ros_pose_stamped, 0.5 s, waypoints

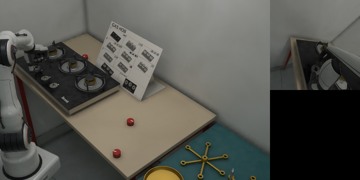R 557 352 81, -1 0 -100, 91 42 -1, 19, tips 24 39 155, 24 96 156, 9 63 96, -14 58 85, -30 57 77. Base. Camera -591 -940 1187, 69 39 -61, 49 -87 0
pose: {position: {x: 0.5566, y: 0.3515, z: 0.0814}, orientation: {x: -0.539, y: -0.842, z: 0.002, w: 0.002}}
gripper: {position: 0.0195}
thumb: {thumb_x: 0.0240, thumb_y: 0.0386, thumb_z: 0.1546}
index: {index_x: 0.0239, index_y: 0.0960, index_z: 0.1560}
middle: {middle_x: 0.0091, middle_y: 0.0628, middle_z: 0.0955}
ring: {ring_x: -0.0141, ring_y: 0.0585, ring_z: 0.0854}
little: {little_x: -0.0304, little_y: 0.0571, little_z: 0.0768}
base: {forward: 0.0000, left: 0.0000, turn_left: 0.000}

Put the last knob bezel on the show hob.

pose: {position: {x: 0.5566, y: 0.3515, z: 0.0694}, orientation: {x: -0.542, y: -0.841, z: 0.000, w: 0.000}}
gripper: {position: 0.0157}
thumb: {thumb_x: 0.0241, thumb_y: 0.0408, thumb_z: 0.1538}
index: {index_x: 0.0249, index_y: 0.0931, index_z: 0.1552}
middle: {middle_x: 0.0092, middle_y: 0.0628, middle_z: 0.0952}
ring: {ring_x: -0.0143, ring_y: 0.0588, ring_z: 0.0850}
little: {little_x: -0.0299, little_y: 0.0577, little_z: 0.0762}
base: {forward: -0.0001, left: -0.0002, turn_left: 0.000}
